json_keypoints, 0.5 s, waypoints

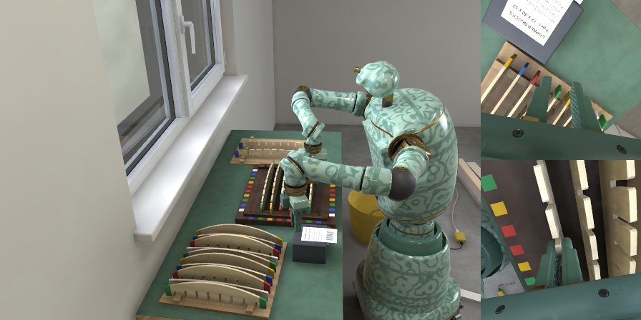R 427 13 89, 1 3 -100, 98 -19 1, 5. L 534 439 165, -1 1 -100, -20 98 1, 25. Base. Camera 654 1621 1001, 3 -89 -45, -100 0 -6
{"right": {"points": [425.3, 9.9, 209.4, 414.5, 15.7, 89.3, 439.1, 11.0, 89.5]}, "left": {"points": [535.7, 437.6, 285.2, 529.9, 460.7, 165.4, 538.9, 416.7, 164.9]}, "base": [0.0, 0.0, 0.000]}

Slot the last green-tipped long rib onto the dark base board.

{"right": {"points": [425.4, 14.0, 196.6, 416.3, 16.7, 76.6, 436.0, 13.0, 76.7]}, "left": {"points": [535.8, 437.2, 285.2, 529.9, 460.4, 165.5, 538.9, 416.4, 165.0]}}
